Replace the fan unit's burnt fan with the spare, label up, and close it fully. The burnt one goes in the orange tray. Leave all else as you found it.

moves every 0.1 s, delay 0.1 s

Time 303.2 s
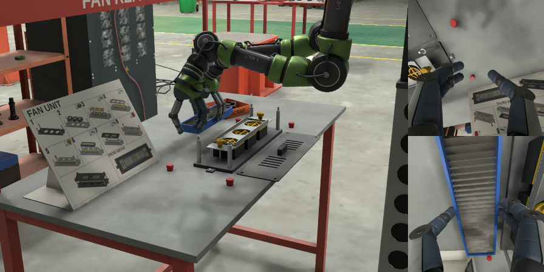C520 R501645713499600500589501455072t500456645i512545646m488545647e601575696 L488627612500600500421500439043t500531645i512470647m488470647e584583596

R546479460
R552490454
R554497454
R552500456
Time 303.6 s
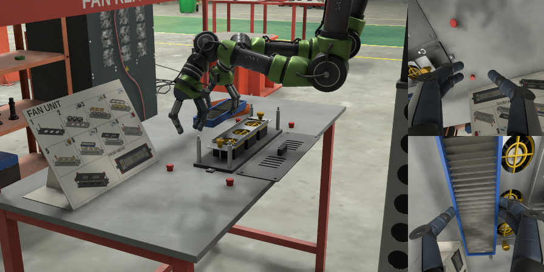C520 R515638700499600500589501455072t500456645i512545646m488545647e616580693 L488627612500600500421500439043t500531645i512470647m488470647e584583596

R543505463
R533510471
R521512482
R511512491
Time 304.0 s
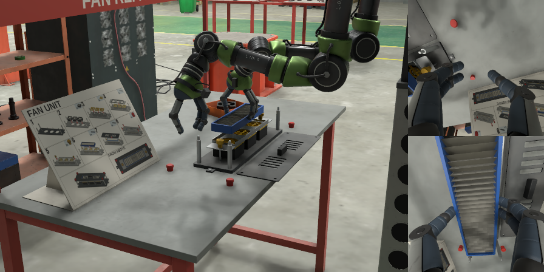C520 R529640688499600500589501455072t500456645i512545646m488545647e630583691 L488627612500600500421500439043t500531645i512470647m488470647e584583596

R505509497
hold
R501502499
hold
